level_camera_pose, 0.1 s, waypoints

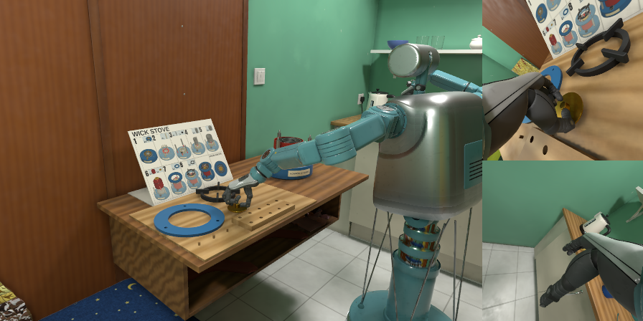R 888 254 1854, 0 100 0, -13 0 99, 96, tips 15 -12 123, 21 106 124, 4 106 125. L -9 518 1141, -10 100 0, 99 10 -1, 11, tips 17 -29 107, 17 -66 108, 6 -44 74. Base. Camera 538, 0 29 96, 100 -2 0
R722564713500600500487500599096t500500500i500500500m500500500 L498630535490600500599510499011t500500500i500500500m500500500 B500500500

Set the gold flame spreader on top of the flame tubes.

L498630535490599500599510499005t501497500i501508500
